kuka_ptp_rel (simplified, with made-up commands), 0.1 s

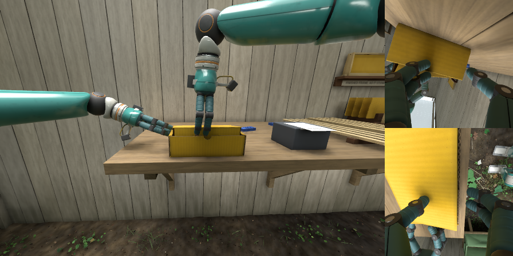R joints 107 36 -67 81 86 -90 -118, 553 1 91, 7 9 -99, -99 -9 -7, 63, tips 0 -42 145, 12 38 147, -12 37 147. L joints 70 52 -39 68 128 -61 -151, 627 118 57, 15 -91 -39, 94 25 -24, 60, tips 0 39 146, 12 -39 146, -12 -39 147. Torso joints 411. Base. Head 3 14. Camera 192 5 172, 97 5 -24, 5 -100 0

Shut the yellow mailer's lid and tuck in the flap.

R: PTP_REL {A1 -0.04, A2 -0.90, A3 0.24, A4 -2.59, A5 1.51, A6 -1.22, A7 -1.43}
R: GRIP(67.9)
R: SET_thumb({thumb_x 0.0, thumb_y -1.3, thumb_z 0.2})
R: SET_index({index_x 0.0, index_y 1.1, index_z 0.0})
R: SET_middle({middle_x 0.0, middle_y 1.1, middle_z 0.0})
L: PTP_REL {A1 0.00, A2 0.01, A3 -0.01, A4 0.07, A5 -0.02, A6 0.04, A7 0.05}
L: GRIP(45.4)
